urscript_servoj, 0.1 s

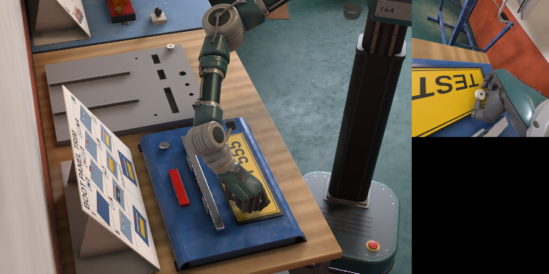R joints 55 50 -71 61 113 -61 -85, 570 -278 47, 3 0 -100, 20 98 1, 20, tips 17 23 106, 17 71 107, 7 44 74, -10 41 66, -21 39 60. Torso joints 759. Base. Camera 1623 -111 1271, -71 -18 -68, -26 97 1
servoj([0.9512, 0.8728, -1.2346, 1.0708, 1.9801, -1.0633, -1.4882])
rq_move(203)
set_thumb([0.017, 0.023, 0.106])
set_index([0.017, 0.071, 0.107])
set_middle([0.007, 0.044, 0.074])
set_ring([-0.010, 0.041, 0.066])
set_little([-0.021, 0.039, 0.060])
set_torso([0.759])
set_base([0.000, 0.000, 0.0000])

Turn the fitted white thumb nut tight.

servoj([0.9516, 0.8701, -1.2339, 1.0646, 1.9808, -1.0651, -1.4914])
set_thumb([0.018, 0.023, 0.107])
set_ring([-0.010, 0.041, 0.065])
set_base([0.000, 0.000, -0.0001])
